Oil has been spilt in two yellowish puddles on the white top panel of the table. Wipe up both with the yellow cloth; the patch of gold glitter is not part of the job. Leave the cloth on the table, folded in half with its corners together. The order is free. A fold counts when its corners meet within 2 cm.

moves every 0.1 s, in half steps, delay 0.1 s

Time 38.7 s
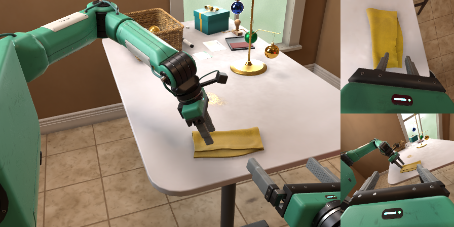C534 R544602359474507596594525524110e497637248 L520643433537593492480500402047e441579507

L456508499500538500500e463496518
L456508499500536500500
L462506499500530500500
L470506500500524500500
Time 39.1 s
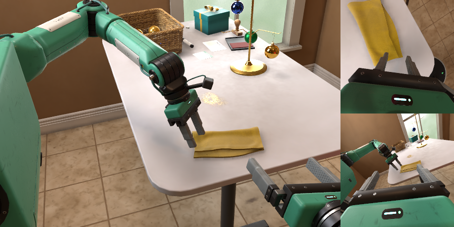C534 R544602359474507596594525524110e497638248 L511645433533593483454500411051e433579511

L482504499498514501500
hold
L500498500500500500500
hold
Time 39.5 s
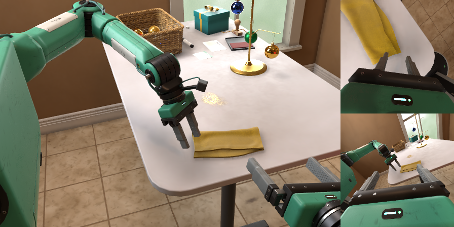C534 R544602359474507596594525524110e497638248 L508646433531593479446499416051e429580512

L500500500500500500488
L510510500
L520520500502500499485
L520522500
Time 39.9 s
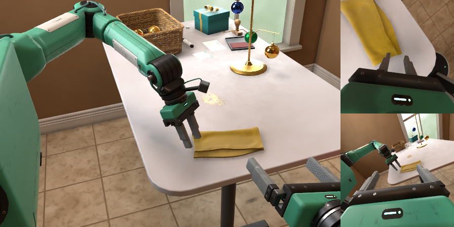C534 R544602359474507596594525524110e497638248 L510648433531593480446499416032e430580512

L514520502
L506518501
L502516499
L499510498
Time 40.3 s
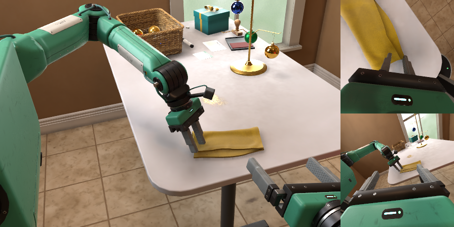C534 R544602359474507596594525524110e497638248 L512652434532593480446500416033e433583511

L499502498499500498500
hold
L498498501
L498498501500500500489
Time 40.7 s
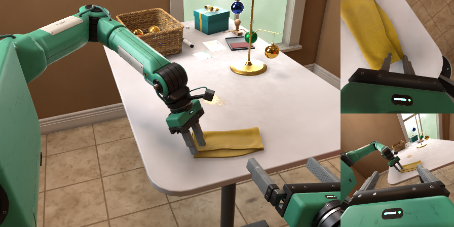C534 R544602359474507596594525524110e497638248 L513653433532592480446500416033e433584511

L500498503
L500498503500500500490
L501498504
L502498503502500499494
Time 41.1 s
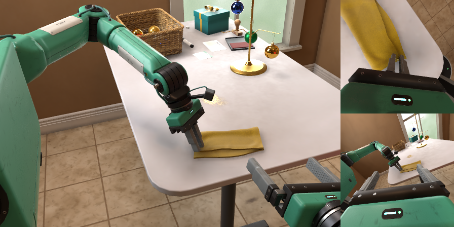C534 R544602359474507596594525524110e497638248 L513653434532592480446500416011e433584511

L502500503502500499494
L501500504
hold
hold
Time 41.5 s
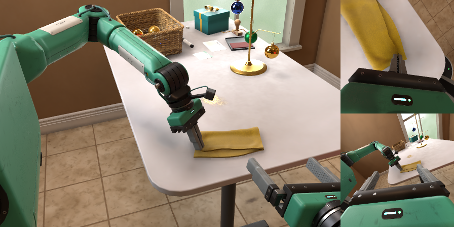C534 R544602359474507596594525524110e497638248 L513653435532593480446501416003e432584511

hold
L495492491498498501500
L492488483
L491492479
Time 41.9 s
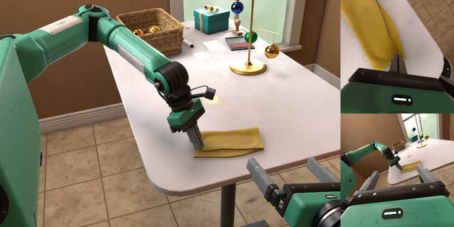C534 R544602359474507596594525524110e497638248 L513652434532593480447500415003e433583511

L491500479
L495502486
hold
hold
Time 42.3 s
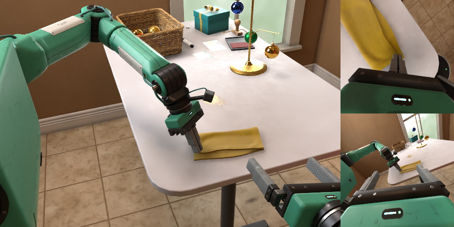C534 R544602359474507596594525524110e497638248 L512652431532593480447500415003e434584510

R496516528491498495486
R494536558480496487467
R493548579474496482500
R491554587470496480476 L498500501
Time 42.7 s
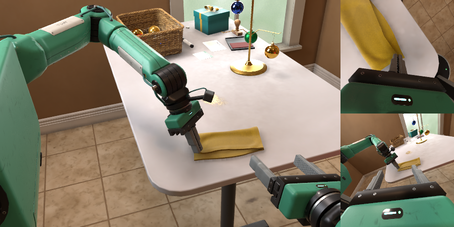C534 R543608367473518595595522523077e500637251 L512652431532593480447500415003e434584510

R491556587470496480500
R493556589469496479481
R493556589469496479500 L499498498
R493556589467496480481
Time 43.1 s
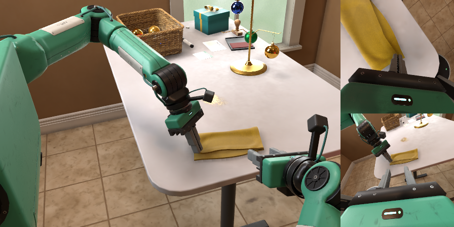C534 R542620387474542587596513523039e510633264 L512653431532593480447500415003e434584510

R494556588467496480500
R495556585469496479480
R492556585469496479500
R489554581470498480500
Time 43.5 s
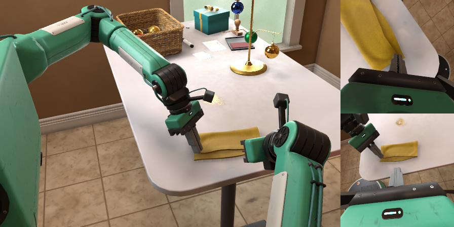C534 R541633406479565573597504525000e519627282 L512653431532593480447500415003e435584510

R483556579472498486500
R478556573475500491500
R476548561482500493500
R480536546486500495500
